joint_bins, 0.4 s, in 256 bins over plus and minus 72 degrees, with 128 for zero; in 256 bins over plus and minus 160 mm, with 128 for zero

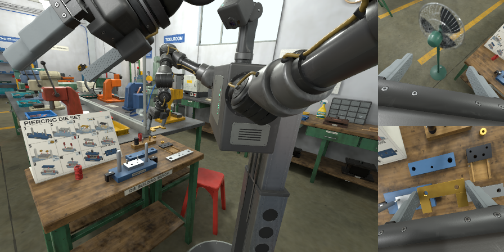R joints 118 30 -132 139 -71 -15 54, 426 -309 213, 25 -23 -94, -68 -74 0, 94. L joints 28 117 14 140 -65 4 -39, 409 448 531, 80 4 -60, -6 -99 -15, 110. Torso joints 795. Base. Camera 237 702 536, 0 -96 -29, -100 -1 6

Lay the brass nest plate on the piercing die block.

123 108 134 104 131 139 126 194 127 129 128 128 128 128 129 255 128 128 128 128
